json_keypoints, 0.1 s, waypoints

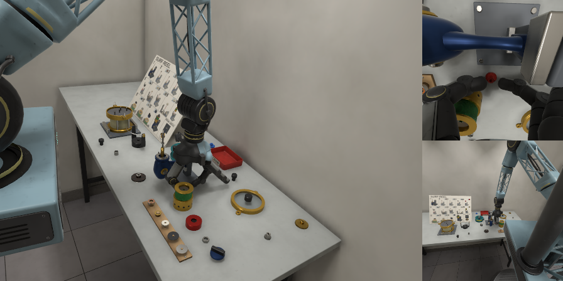R 529 215 14, 0 0 -100, 99 10 0, 19, tips 0 -22 158, 30 123 158, 0 20 160, -30 123 158. Camera 199 -487 603, 43 77 -47, 90 -43 11
{"arm": {"points": [528.4, 215.2, 134.3, 509.4, 212.8, 14.3, 547.8, 216.8, 14.3], "thumb": [0.0, -22.1, 157.6], "index": [30.3, 123.3, 158.4], "middle": [0.0, 19.9, 160.0], "ring": [-30.3, 123.3, 158.3]}}

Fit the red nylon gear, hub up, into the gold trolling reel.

{"arm": {"points": [528.3, 215.2, 134.4, 510.0, 212.9, 14.3, 547.2, 216.9, 14.4], "index": [30.3, 125.0, 156.7], "middle": [0.0, 19.6, 160.3], "ring": [-30.3, 124.7, 157.0]}}
